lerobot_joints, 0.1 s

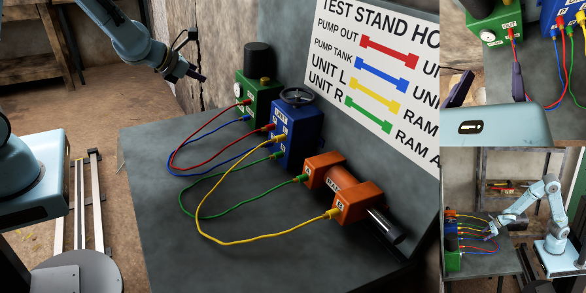R joints -19 19 -24 128 -13 -26 -151, 589 -7 210, 81 0 -58, 0 -100 0, 72. Torso joints 504. Base. Camera 372 -734 551, 27 75 -60, 93 -36 -2
{"j1.pos": -19.5, "j2.pos": 19.2, "j3.pos": -24.3, "j4.pos": 128.4, "j5.pos": -13.4, "j6.pos": -25.7, "j7.pos": -150.8, "grip.pos": 100, "t1.pos": 503.5, "forward.pos": 0.0, "left.pos": 0.0, "turn_left.pos": 0.0}

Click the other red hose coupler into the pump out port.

{"done": true}
